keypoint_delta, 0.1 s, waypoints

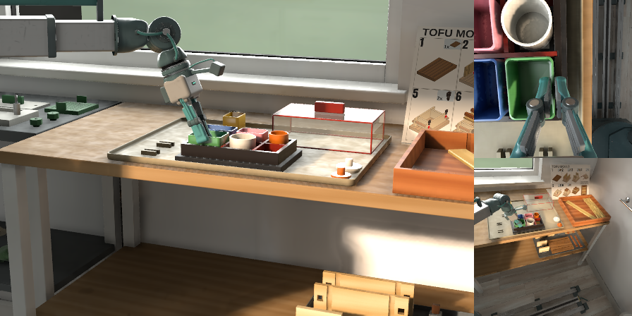R -73 401 1645, 37 92 -14, -36 0 -93, 5. Base. Camera 467, 0 27 96, 100 0 0

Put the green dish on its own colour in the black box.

R499501499505499511499499494 B500500500
